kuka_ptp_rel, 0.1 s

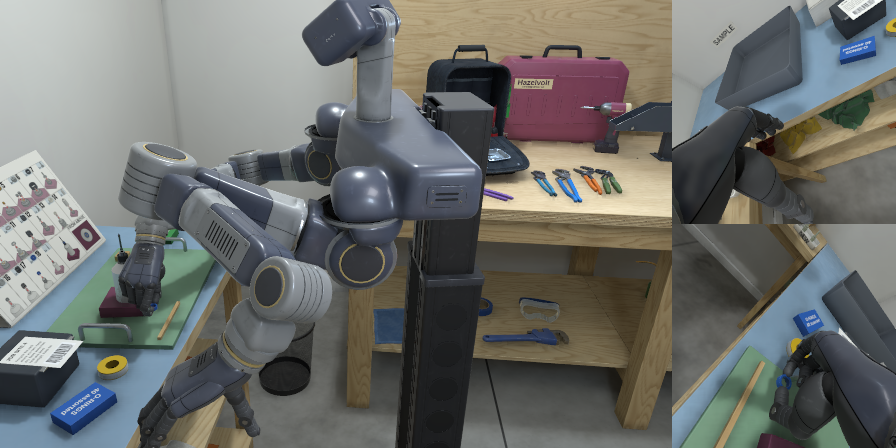R joints 41 73 -87 92 93 -60 -41, 475 -55 60, 9 1 -100, 9 100 2, 5, tips 18 32 106, 18 61 108, 6 44 65, -10 42 58, -21 40 53. L joints -1 110 84 125 -79 -104 -122, 296 407 182, 0 0 -100, -100 0 0, 96, tips 15 12 123, 21 -106 124, 4 -106 125, -13 -107 122, -28 -104 102. Torso joints 561. Base. Camera 180 924 699, -8 -90 -42, -100 9 1

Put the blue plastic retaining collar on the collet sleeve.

R: PTP_REL {A1 0.86, A2 1.58, A3 1.79, A4 0.31, A5 0.93, A6 -1.17, A7 -0.60}
R: GRIP(0.0)
L: PTP_REL {A1 0.04, A2 -0.07, A3 0.14, A4 0.03, A5 0.12, A6 0.05, A7 -0.07}
